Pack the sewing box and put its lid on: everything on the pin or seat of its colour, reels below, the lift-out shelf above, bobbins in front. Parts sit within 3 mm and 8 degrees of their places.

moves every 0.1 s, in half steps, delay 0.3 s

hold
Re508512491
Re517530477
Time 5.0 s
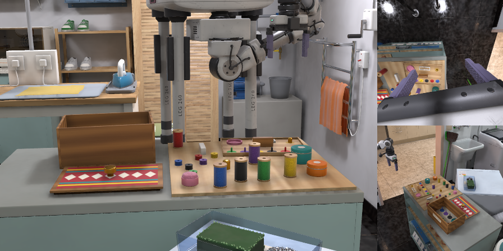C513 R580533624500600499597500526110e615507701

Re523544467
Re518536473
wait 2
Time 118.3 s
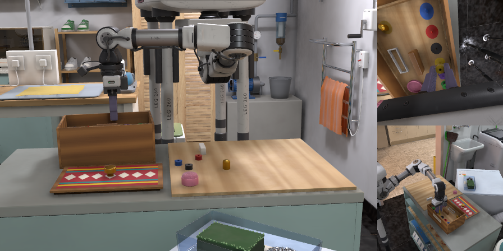C513 R444573582500600500487500599018e535516583

R500514500
R500518500
R500518500
R500518500499500502500
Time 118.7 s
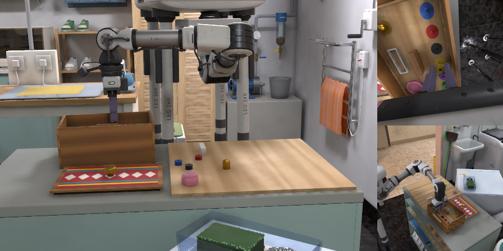C513 R444574581500600500487500599018e535517583

R500516500
R500514500
R500508500
R500506500500500500510
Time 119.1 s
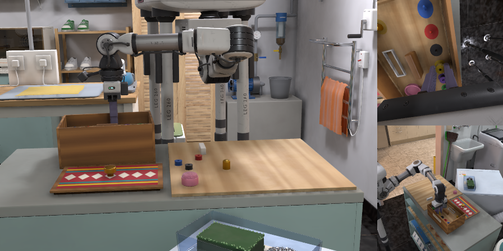C513 R444578581499600499487501599018e535519583

R500502500500500500507
R500502500
hold
hold
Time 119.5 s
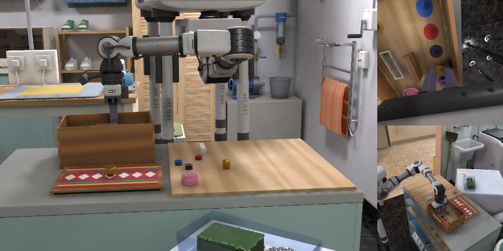C513 R444579581499600499487501599019e535519582

hold
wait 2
R501468498
R505438494
R526426475
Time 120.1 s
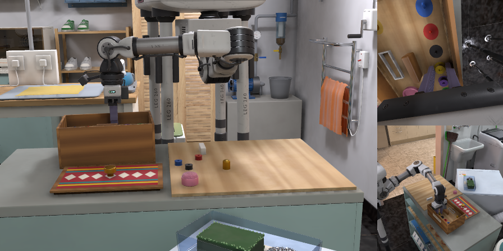C513 R444579581499600499487501599025e535519582

R552438455500502500511
R569460438500506500500
R576478430501508498500
R579494426501510498500
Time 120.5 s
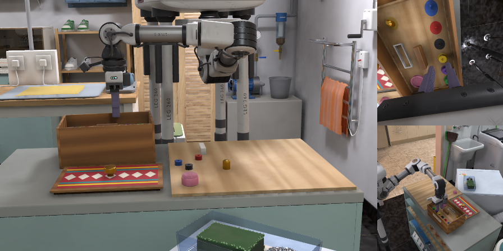C513 R449566576499600499487501599025e540514585

R582502426500510500500
R581506427500508500500
R579508426498506499500
R578512427498508499500
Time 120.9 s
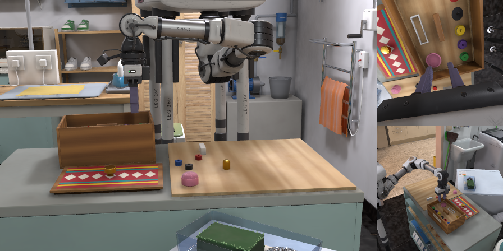C513 R468564560499600500495500600036e553517587

R580516429500508500500
R580522429500508500500
R577532429500510500500
R566550438
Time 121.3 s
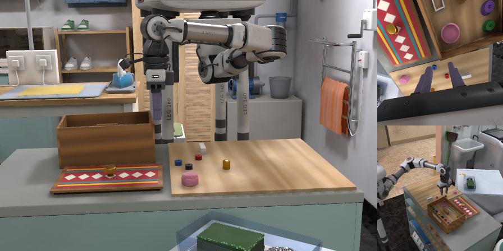C513 R483566546500600500499500600036e562520590

R554566449
R532568469
R513558488
R501536498498500499500
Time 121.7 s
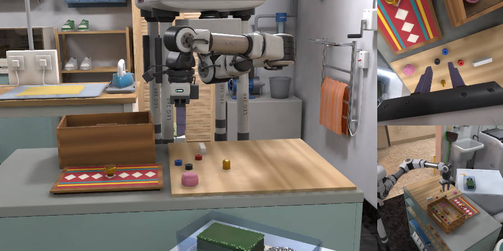C513 R498578533500600500504500600036e567527591

hold
hold
hold
R502510501e503512500
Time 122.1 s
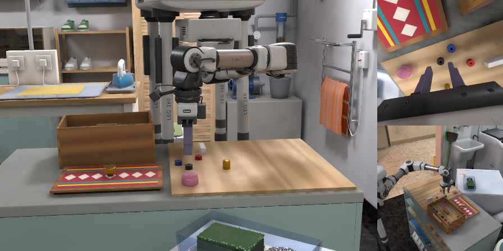C513 R499584532500600500504500600036e568531590

R505522504
R504534501
R502536501
R500532500
R500526500
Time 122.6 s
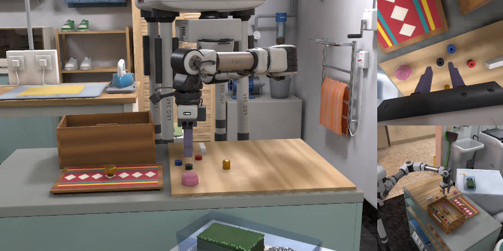C513 R499588532500600500504500600036e569534591

R500516500
R500510500500500500464
R500504500
R500504500
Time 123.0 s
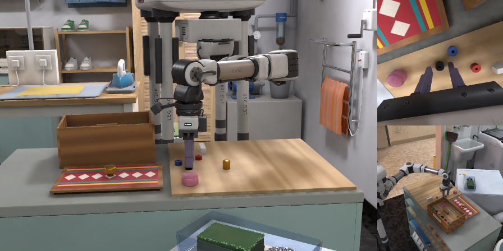C513 R499594532500600500504500600036e569536590

hold
hold
hold
hold
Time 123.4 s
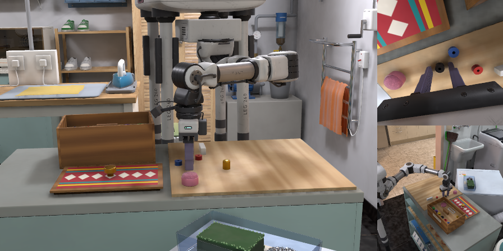C513 R499595532500600500504500600033e569537590

hold
hold
R500466500
R497432500
R489406506
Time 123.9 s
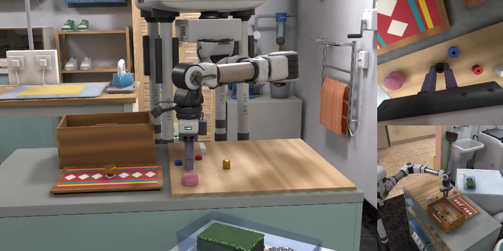C513 R499595532500600500504500600018e569537590

R477404517
R457414534500498500500
R436432550500496500500
R419450560501494498500
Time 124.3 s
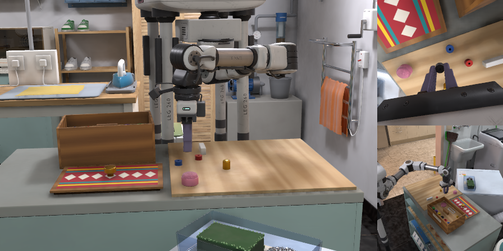C513 R497578534500600500504500600018e567528591

R413462565501492498500
R413472565500492500500
R413476568502492501500
R411478566502492501500
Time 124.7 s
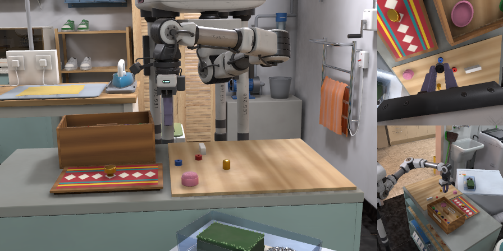C513 R481566546501600500499500600018e560521589

R411478566500492500500
R410482568500492500500
R410484568500492500500
R410492568502492501500
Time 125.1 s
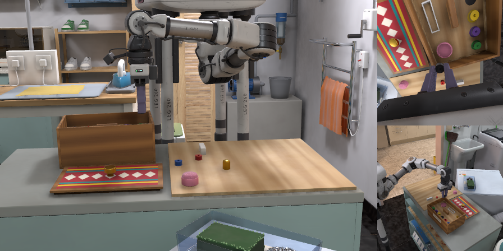C513 R463561559500600500494500600018e548516587

R411502566502490501500
R419526560
R433550550e439522488
R460564529500500500500
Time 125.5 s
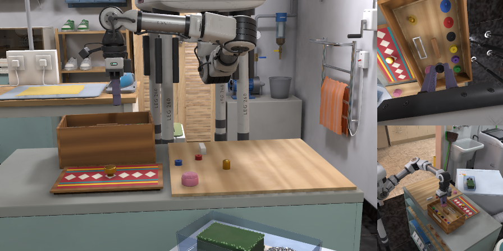C513 R442560575500600500486500599018e533512585

R485562511
R499538502
hold
hold
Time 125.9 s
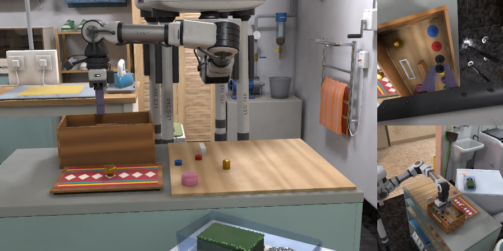C513 R435571580501600500486500599018e525517583

hold
R501504498
R503508497499500502500
R501514498
R501518498
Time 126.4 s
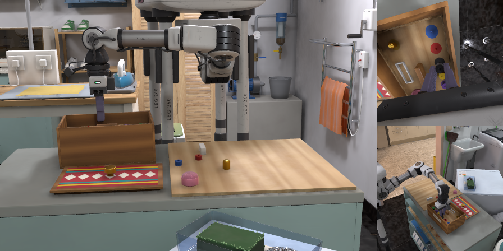C513 R435573580500600500486500599018e525518582

R500520500
R500518500
R500516500
R500514500
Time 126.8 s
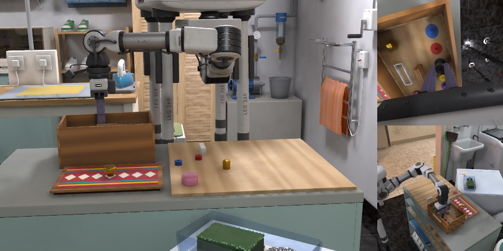C513 R435576580500600500486500599018e526519582

R500510500
R500506500500500500510
R500502500500500500507
hold
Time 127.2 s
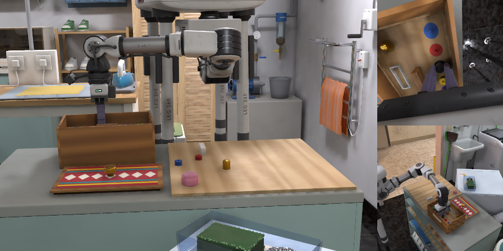C513 R435579580500600499486500599018e526520582

R500500500
hold
hold
hold
